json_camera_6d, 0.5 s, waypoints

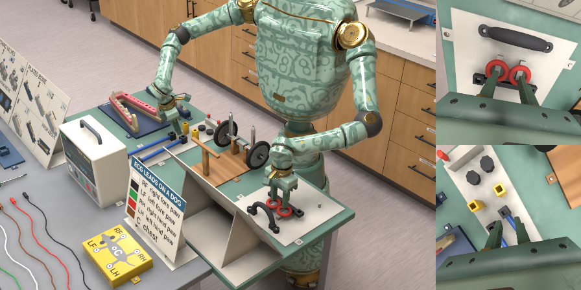R -163 -62 2106, 26 74 62, 35 53 -78, 26. L 210 189 1764, 2 83 56, -62 -43 66, 42. Base. Camera 1202, -2 -83 -56
{"right": {"position": [-0.163, -0.062, 2.106], "rotation": [0.900, -0.419, 0.122, 0.349, 0.525, -0.776], "gripper": 0.026}, "left": {"position": [0.210, 0.189, 1.764], "rotation": [-0.784, 0.358, -0.507, -0.620, -0.428, 0.658], "gripper": 0.042}, "base": [0.000, 0.000, 0.000]}

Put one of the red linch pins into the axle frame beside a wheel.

{"right": {"position": [-0.103, -0.098, 2.131], "rotation": [0.933, -0.098, -0.347, -0.238, 0.554, -0.797], "gripper": 0.026}, "left": {"position": [0.210, 0.189, 1.764], "rotation": [-0.784, 0.357, -0.507, -0.620, -0.428, 0.657], "gripper": 0.042}, "base": [0.000, 0.000, 0.000]}
